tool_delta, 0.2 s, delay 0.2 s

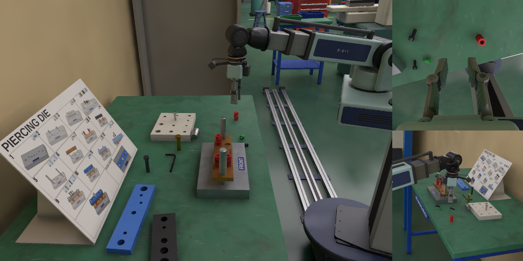R 132 436 1086, 0 100 -1, 36 1 93, 34. Base. Camera 556, -2 46 89, 100 4 0

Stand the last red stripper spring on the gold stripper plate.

R512556542499501512501
